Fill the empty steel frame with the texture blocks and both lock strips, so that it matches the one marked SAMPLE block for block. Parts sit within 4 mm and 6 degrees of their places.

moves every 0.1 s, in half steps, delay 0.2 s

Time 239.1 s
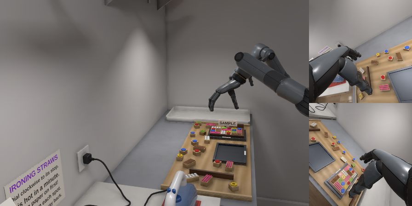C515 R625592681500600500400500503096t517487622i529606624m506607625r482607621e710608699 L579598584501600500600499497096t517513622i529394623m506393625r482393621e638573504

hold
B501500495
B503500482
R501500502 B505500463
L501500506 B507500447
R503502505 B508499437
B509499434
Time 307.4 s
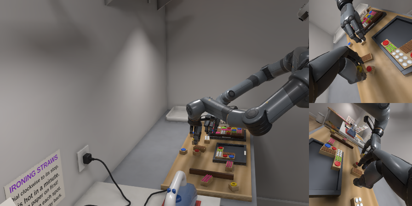C515 R575652647479595476437468429042t517517624i526576625m506576625r487541566e674579708 L554652620490599495477493403027t517474623i526431625m506431624r487458557e597596524

R458500578510552486500 L594500550490504495500
R456500581509552484500 L592502550490504497500t502490498m500505499r500499499
R456502581509552482500 L581508544493502498500
R456504579507552483500 L568514536493502498500
R459508572505548485500 L552520526495502498500
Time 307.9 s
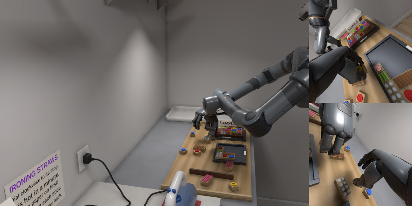C515 R564651667485599493409483463042t517517624i526576625m506576625r487541566e676584706 L579652632494599487473485405027t517474623i526431625m506431624r486458557e599600532

R464514561504540486500 L533520516497502499500
R474518547502530489500 L518516509
R482518532502520493500 L508512504
R491516518501512497500
R496512508
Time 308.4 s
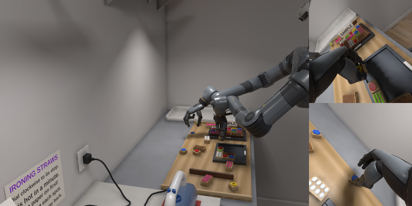C515 R555654685497600500400497501042t517517624i526576625m506576625r487541566e668590700 L591657638495598483471482406027t517475623i526431625m506431625r486457556e601603538

R501508502500502500500
hold
R500500500
hold
hold
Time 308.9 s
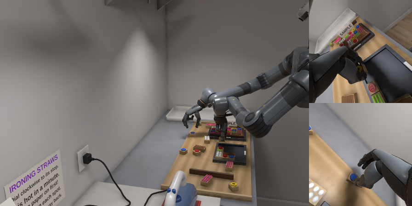C515 R553657688499600500400499507042t517517624i526576625m506576625r487541566e666591699 L591657639495598483471482406027t517475623i526431625m506431625r486457556e602603538

R503512501 L502512493504502511500
R503524501 L502524489507504521500
R504536501501498497500 L501530491505502515500
R504542499 L497530497
R502542499 L497530499
R501536502 L498524501
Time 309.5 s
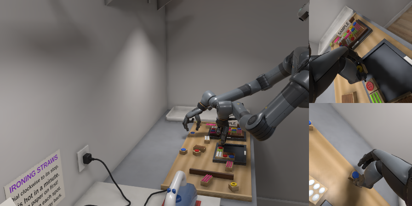C515 R554663688500600501400500506042t517517624i526576625m506576625r487541566e665593697 L591662637485598487472483406027t517475623i526431625m506431625r486457556e604605534

R501524502 L496514501
R502512499t500504500i500496500m500497500 L492506503t500492498i500504499m500504499
R502504499t500510500i499494500m500491500 L494502502t500497500i500501500m500501500
R500502500t500511500i499494500m500489500 L496500501501500502500t500501500i500499500m500499500
Rt500505500i499493500m500494500 Lt500501500i500498500m500499500
